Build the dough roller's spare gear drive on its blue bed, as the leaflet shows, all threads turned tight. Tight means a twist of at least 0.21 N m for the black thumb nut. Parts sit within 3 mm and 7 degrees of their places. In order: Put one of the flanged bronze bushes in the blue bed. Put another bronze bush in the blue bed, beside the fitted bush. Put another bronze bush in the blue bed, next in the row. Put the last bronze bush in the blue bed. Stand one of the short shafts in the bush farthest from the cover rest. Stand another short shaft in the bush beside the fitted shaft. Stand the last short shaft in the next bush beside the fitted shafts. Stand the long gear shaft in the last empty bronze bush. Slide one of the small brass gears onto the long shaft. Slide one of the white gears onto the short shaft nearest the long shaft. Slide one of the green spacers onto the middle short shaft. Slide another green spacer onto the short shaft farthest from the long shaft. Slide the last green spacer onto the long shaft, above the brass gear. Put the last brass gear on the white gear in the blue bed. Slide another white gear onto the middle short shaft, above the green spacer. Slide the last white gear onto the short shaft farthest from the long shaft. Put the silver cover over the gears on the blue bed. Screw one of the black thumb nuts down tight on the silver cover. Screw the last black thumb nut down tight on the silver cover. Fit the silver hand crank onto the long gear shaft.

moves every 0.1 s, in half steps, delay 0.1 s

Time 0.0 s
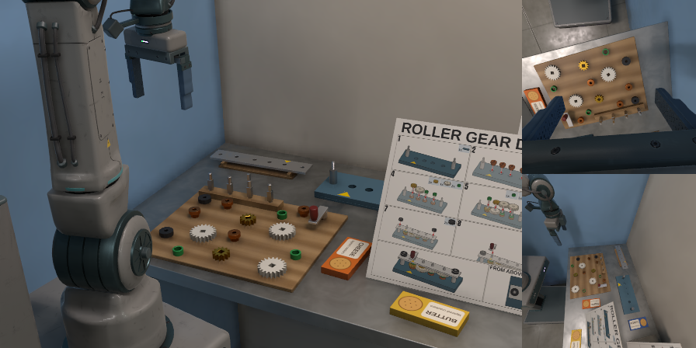C527 R449611551499600500420499560110e438536465

hold
R500494500
R500480500e500482500
R500464500e500464500
R500454500e500452500
R502456499e500454500
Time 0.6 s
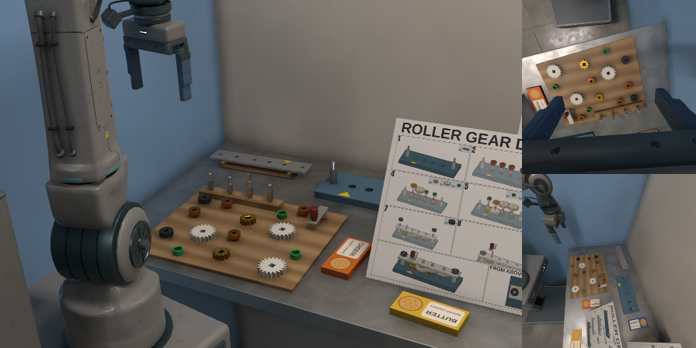C527 R449605551499600501420499560110e438530465

R500466500e500460500
R500484500
hold
hold
hold
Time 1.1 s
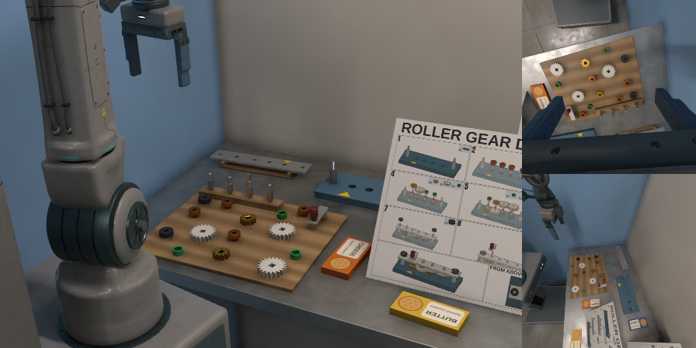C527 R449601551499600500420499560110e438526465

hold
hold
B504500501
B516500504
B531500507
B539500509
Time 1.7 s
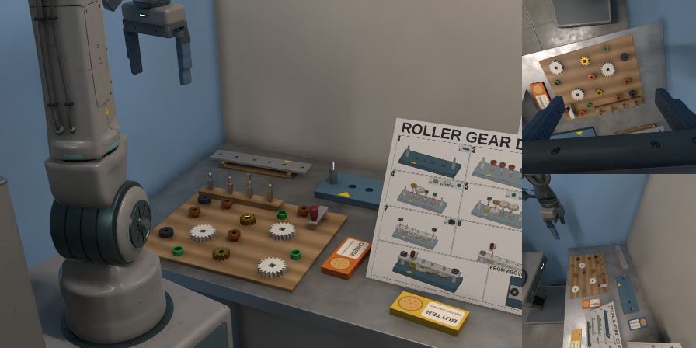C527 R452601555500600501420499560110e442526470

B533500508
B518500506
hold
hold
hold
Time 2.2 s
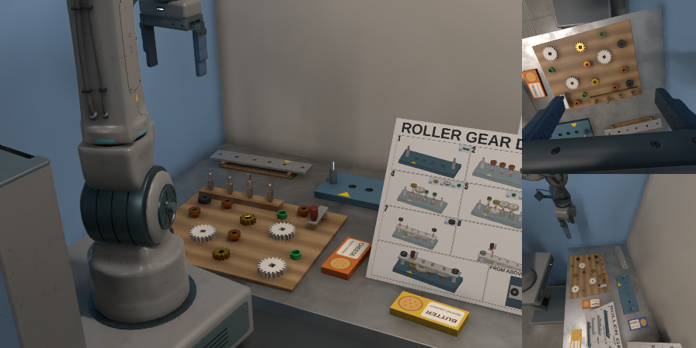C527 R455601563499600500419499558110e447526477

hold
hold
hold
R514516502500510500460
R530538508500522500460
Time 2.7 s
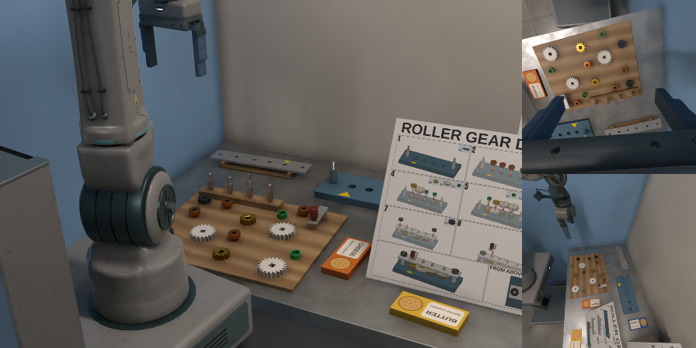C527 R456602563500600501420499560102e447526477

R549562514500536500460
R562576518500544500469
R570586519500550500500
R573588519500552500500
R573590519500554500500
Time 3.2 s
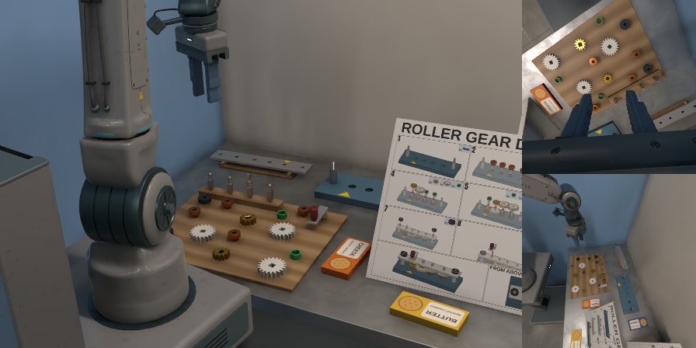C527 R472621567499600500449500586040e452527490

R573590519502554499500
R571590521502552499500
R573590519502552499500
R573590519500552500500
R573588519499554498500
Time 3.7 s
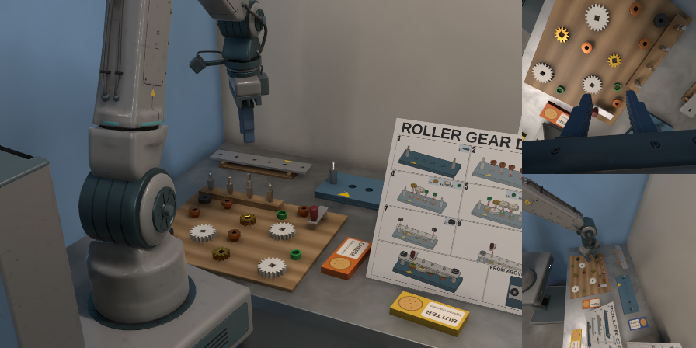C527 R490644572499600500493500600040e461534508

R571588521500552497500
R568588520502552499500
R566584517502548499500
R562580515502544499500
R552580515502538499500
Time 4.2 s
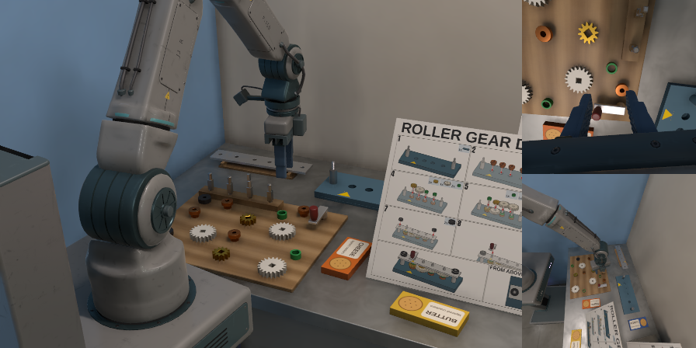C527 R507666577500600500536500593040e472546525

R541580513502532499500
R525568507500518500500
R511550502
R503526500
hold
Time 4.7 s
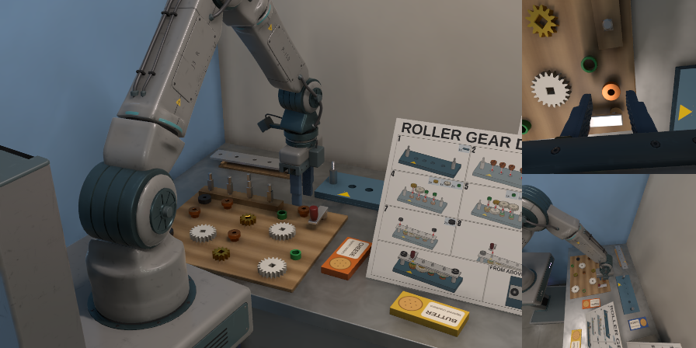C527 R513681579499600500549500587040e478555534

hold
hold
hold
R501514502
R504526502
R504532502
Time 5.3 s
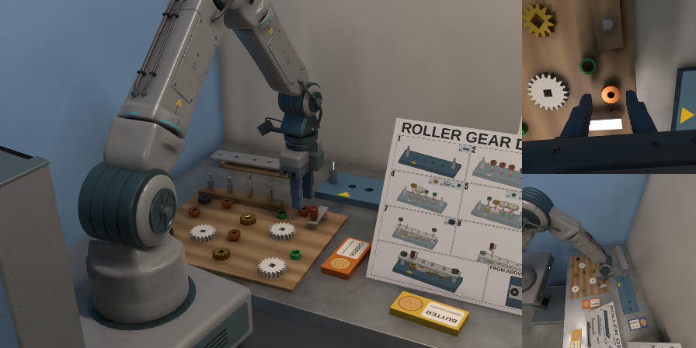C527 R513683579500600500549500587040e478557536

R503526500
R500514500
hold
R500500500
R500500500502500499473
hold
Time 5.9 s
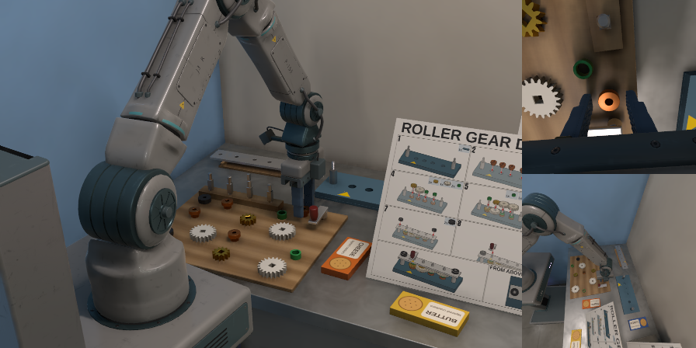C527 R514687579500600500549500587040e480559537

R499500498500500500500
hold
hold
hold
R500478500
R504454502
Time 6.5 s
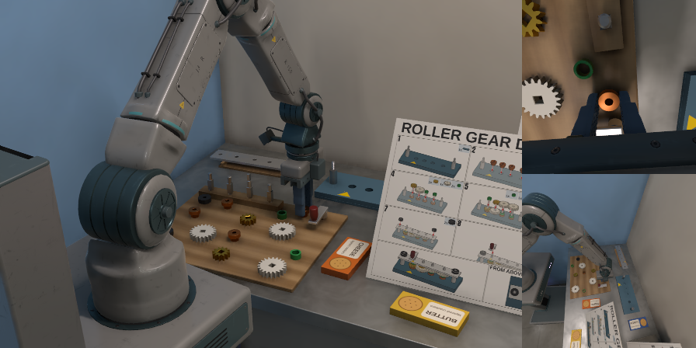C527 R514686579500600500549500587025e479558537

R520434503
R539432507
R568452513
R588476516
R600496517
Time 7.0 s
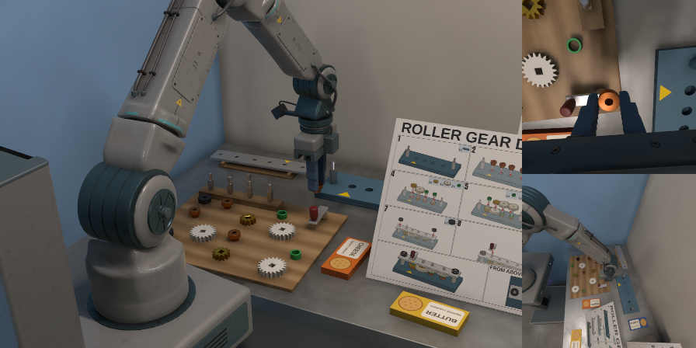C527 R526673582500600500549500587025e482556533

R606502518
R610504520
R612504523
R609506523
R604508519
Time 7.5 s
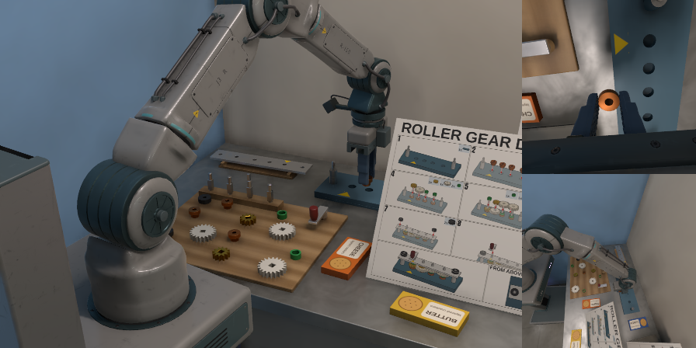C527 R553673587499600500549500587025e497571536

R596514518499502498500
R588522516
R560534512
R531536505502500499500
R507524503
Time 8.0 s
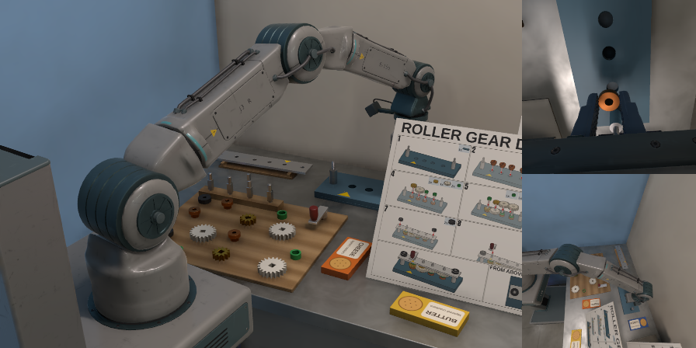C527 R571680590500600500550501587025e508590538

hold
hold
hold
R500504500
R501510502
R500514503503500500500
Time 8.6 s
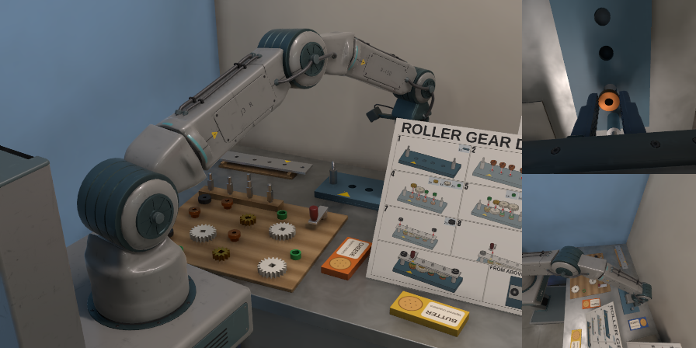C527 R571682591500600500550500587025e509591538

R500514503
R500512500
R500512500
R500514500
R500516500
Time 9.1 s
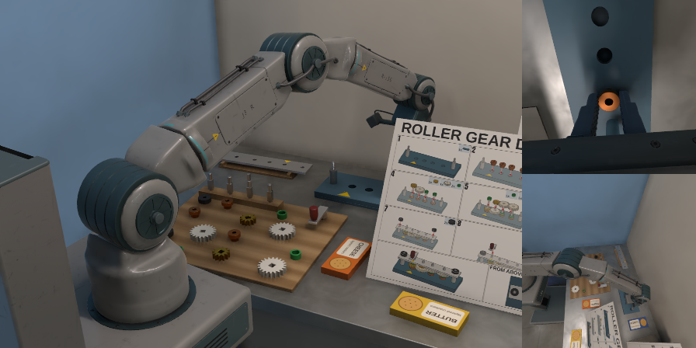C527 R571685591500600501550499587025e509592538

R500512500
hold
hold
R500500500500500500510
hold
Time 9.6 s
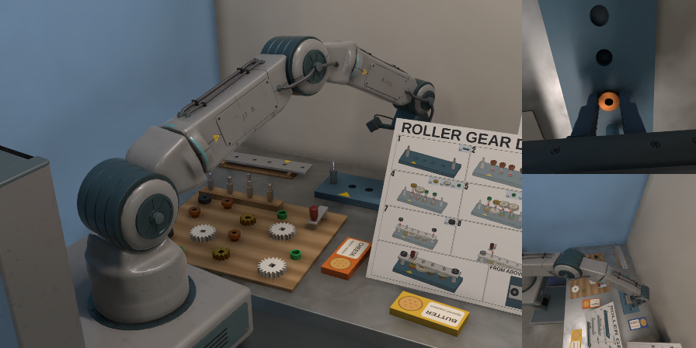C527 R571687591500600501550499587033e510593538

hold
hold
R500496500
R500478500
R497456500500500500506
R487434499500494500500
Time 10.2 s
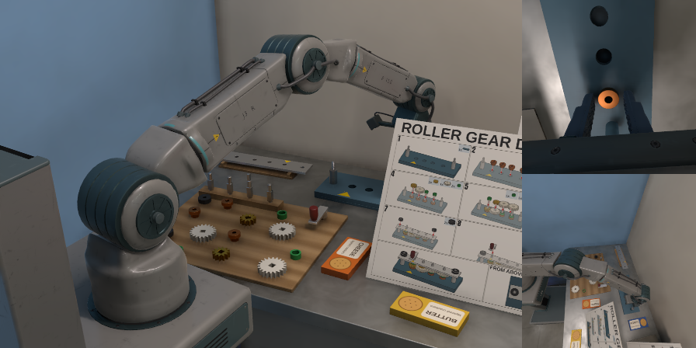C527 R571683591500600501550499587035e509591538

R473426500500488500500
R447440501500476500500
R422462501500464500500
R408480502500458500500
R402486501500456500500
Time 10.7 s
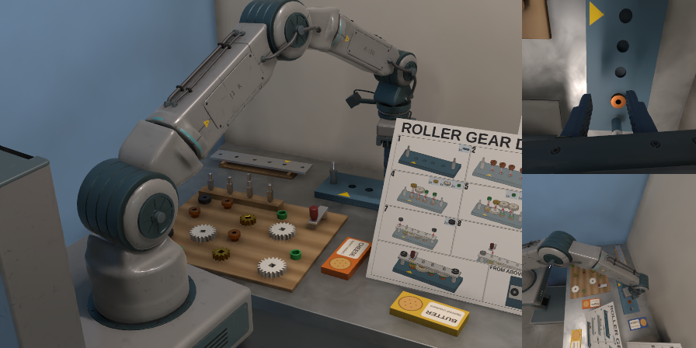C527 R557671591500600502528498596041e500573536

R397490500497452500500
R391492502497450500500
R389492503498448501500
R388492501498448501500
R390492500498450501500
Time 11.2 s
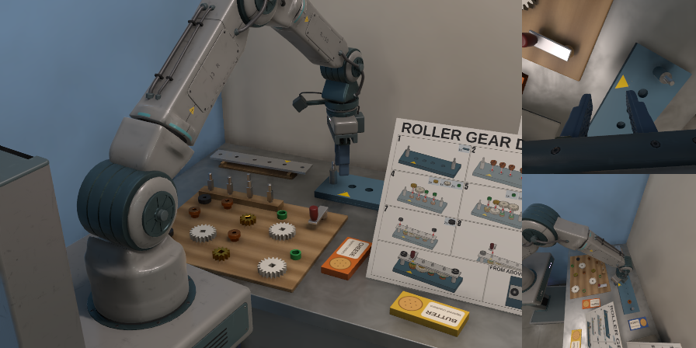C527 R530668591500600501485499599041e487559533

R388492501500450500500e461462483
R388492501500448500500
R388492501500448500500
R386492502498448501500
R389492503498450501500
